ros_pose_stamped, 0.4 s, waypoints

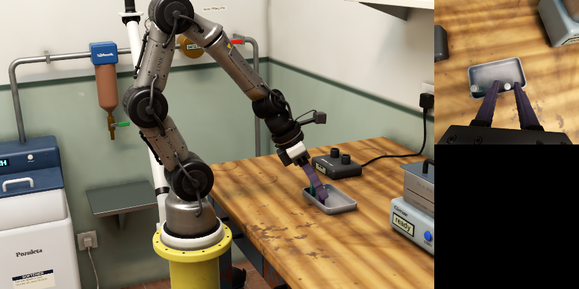R 301 -35 44, 46 -15 -87, -31 -95 0, 31. Camera -290 -1074 559, 30 90 -32, 94 -33 -4
pose: {position: {x: 0.3009, y: -0.0345, z: 0.0440}, orientation: {x: 0.956, y: -0.153, z: 0.248, w: 0.040}}
gripper: {position: 0.0306}

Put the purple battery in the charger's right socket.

pose: {position: {x: 0.3009, y: -0.0345, z: 0.0441}, orientation: {x: 0.956, y: -0.154, z: 0.248, w: 0.040}}
gripper: {position: 0.0030}
